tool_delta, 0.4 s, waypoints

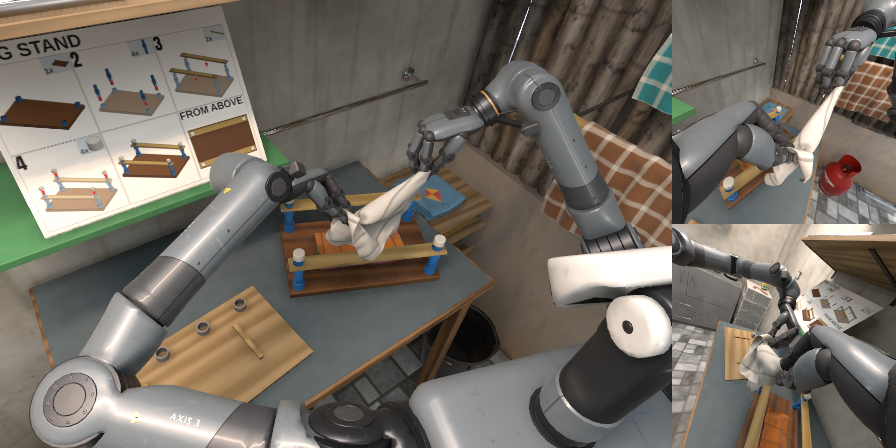R 198 508 644, -23 96 -17, -96 -25 -10, 0, tips 15 42 124, 24 51 125, 6 51 125, -13 48 121. L 51 568 590, 70 69 -19, -24 -3 -97, 0, tips 15 -40 124, 24 -51 125, 6 -53 125, -13 -48 121. Base. Camera 1730, 5 71 70, 100 -7 0

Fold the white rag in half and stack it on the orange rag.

R499506493502479478500t507532484i498479490m500490494r500500500 L489494513503517485500t506466484i498520490m500512494r499500500 B500500500
